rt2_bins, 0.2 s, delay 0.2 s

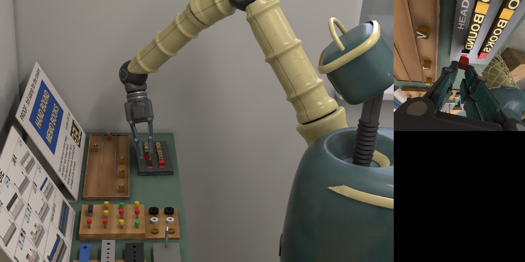R 634 -381 80, -29 41 -86, -95 -26 19, 16. Base. Camera 215 1326 997, 14 -89 -43, -98 -18 5

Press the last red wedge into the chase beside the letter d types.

0 128 128 128 128 128 128 255 128 128 128
